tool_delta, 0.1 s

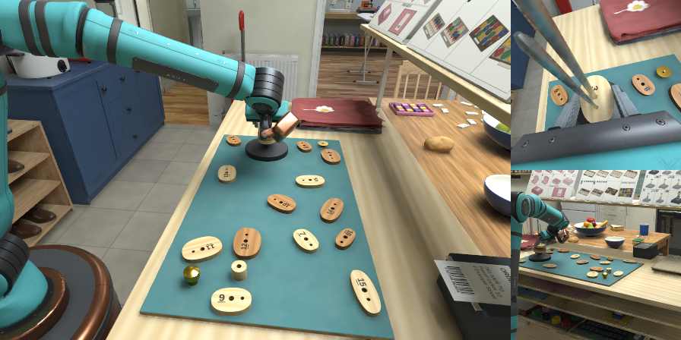R 39 358 859, 8 68 73, 99 0 -10, 57. Camera 461, 0 52 86, 100 0 0

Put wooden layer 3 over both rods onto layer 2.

R492499507500500500489
